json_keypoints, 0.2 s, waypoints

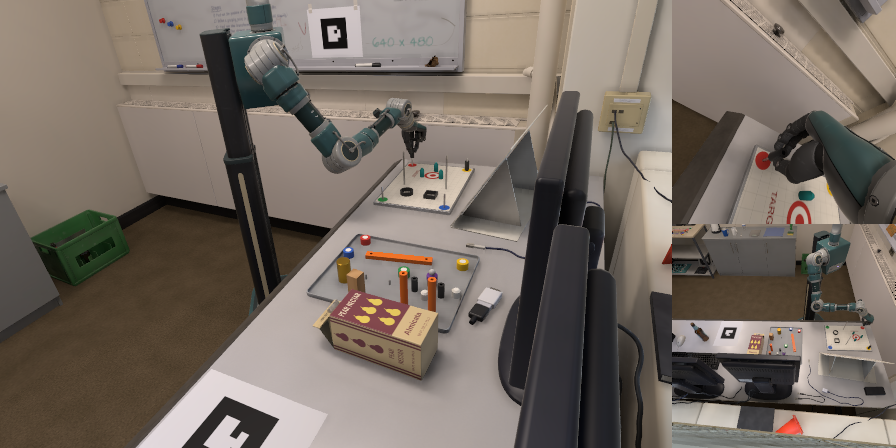R 537 93 814, 6 2 -100, 64 77 5, 7, tips 15 34 124, 24 57 125, 6 55 125, -10 43 56, -22 42 51. Base. Camera 174 -1490 1420, 2 87 -49, 99 -8 -10
{"arm": {"points": [530.2, 89.9, 933.9, 528.4, 82.5, 813.5, 545.3, 102.9, 814.9], "thumb": [15.2, 34.5, 123.6], "index": [24.0, 56.6, 125.0], "middle": [6.0, 55.5, 125.3], "ring": [-10.3, 42.9, 56.2], "little": [-21.9, 41.7, 51.2]}, "base": [0.0, 0.0, 0.000]}

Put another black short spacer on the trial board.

{"arm": {"points": [530.1, 90.2, 912.5, 530.4, 85.3, 792.2, 543.2, 100.6, 793.3], "thumb": [15.7, 44.6, 120.5], "index": [22.7, 51.5, 123.2], "middle": [5.6, 50.1, 123.1], "ring": [-10.6, 42.5, 55.7], "little": [-21.5, 41.7, 51.2]}, "base": [-0.1, 0.0, 0.000]}
